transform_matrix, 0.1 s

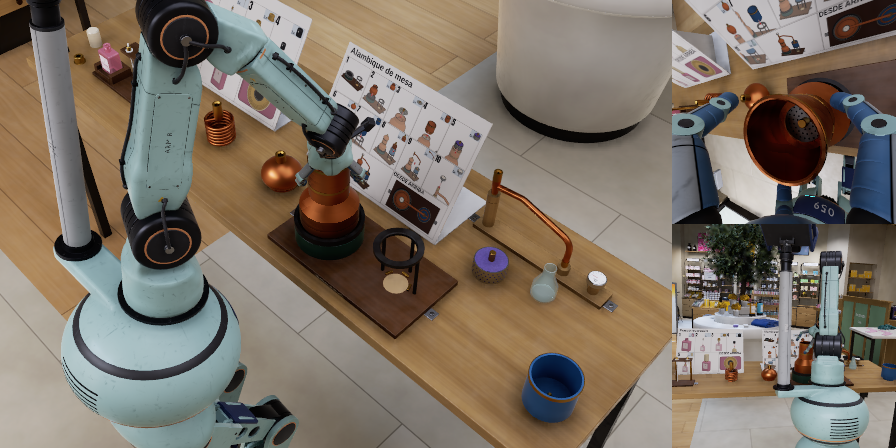R 358 -16 223, 36 42 -83, -53 -64 -55, 113, tips 0 -64 147, 56 33 147, -55 33 147. Base. Camera -460 -861 1307, 48 48 -73, 71 -71 0
matrix: 0.764 -0.534 0.363 0.358 -0.645 -0.641 0.415 -0.016 0.011 -0.551 -0.834 0.223; gripper: 0.113; thumb: 0.000 -0.064 0.147; index: 0.056 0.033 0.147; middle: -0.055 0.033 0.147
base: 0.000 0.000 0.000

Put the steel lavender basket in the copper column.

matrix: 0.764 -0.533 0.363 0.358 -0.645 -0.641 0.415 -0.016 0.011 -0.552 -0.834 0.250; index: 0.056 0.032 0.147; middle: -0.055 0.032 0.147
